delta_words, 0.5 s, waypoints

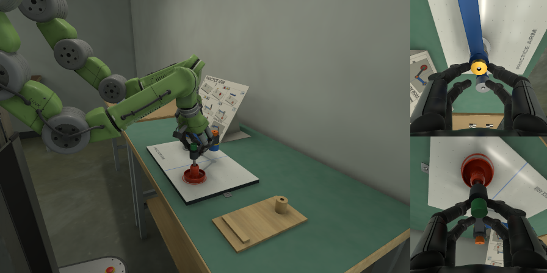R -13 339 734, 19 92 33, -86 -1 51, 20, tips 18 -17 147, 18 19 147, -18 15 146, -18 -14 146. L -66 340 968, -9 98 18, -88 0 -47, 27, tips 18 22 146, 18 -22 146, -18 -22 147, -18 21 147. Base. Camera 461, 1 38 93, 100 -2 0

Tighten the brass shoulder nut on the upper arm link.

R right 1 up 7 away 2 tipaway 0 close 15t500527487i500462479m500468482r500531482 L left 1 away 1 close 20t500476489i500535482m500534482r500465482 B500500500
